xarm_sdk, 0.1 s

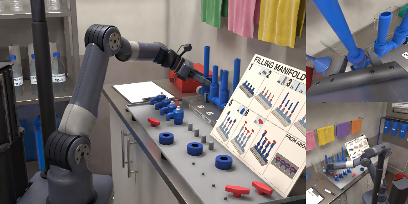R 480 478 145, 86 9 -50, 11 -99 0, 63. Base. Camera 473 -1126 580, -12 94 -31, 99 13 -1
arm.set_servo_cartesian([480.2, 478.4, 144.9, 179.7, -60.2, 6.4])
arm.set_gripper_position(483)
base.move(0.0, 0.0, 0.0)

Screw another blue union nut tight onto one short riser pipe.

arm.set_servo_cartesian([476.3, 477.8, 147.6, 179.7, -60.2, 6.5])
